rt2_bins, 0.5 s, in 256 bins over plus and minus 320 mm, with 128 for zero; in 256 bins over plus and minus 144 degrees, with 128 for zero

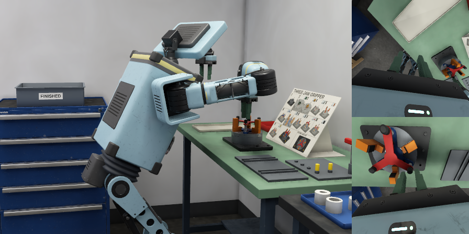R 471 -65 155, 0 0 -100, 11 -99 0, 24. L 455 359 306, 0 0 -100, 49 -87 0, 38. Base. Camera -570 -1829 487, 36 92 -17, 93 -36 1

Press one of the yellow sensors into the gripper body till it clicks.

0 131 88 134 128 128 99 188 128 128 128 128 128 128 166 128 128 128
